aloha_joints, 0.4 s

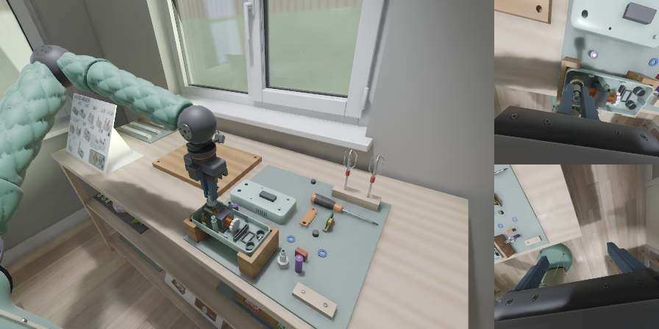R joints -3 118 22 115 -57 93 -148, 564 -478 317, 0 0 -100, 0 -100 0, 110. L joints 125 42 -113 130 111 -76 84, 555 107 131, 0 0 -100, 8 -100 0, 14. Torso joints 452. Base. Camera 263 -335 553, 60 59 -54, 67 -74 -7
[2.186, 0.737, -1.980, 2.261, 1.937, -1.320, 1.465, 0.13, -0.052, 2.056, 0.378, 2.010, -1.003, 1.621, -2.580, 1.00, 0.452, 0.000, 0.000, 0.000]

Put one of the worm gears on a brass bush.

[2.173, 0.735, -1.987, 2.265, 1.919, -1.311, 1.472, 0.00, -0.052, 2.056, 0.378, 2.010, -1.003, 1.621, -2.580, 1.00, 0.452, 0.000, 0.000, 0.000]
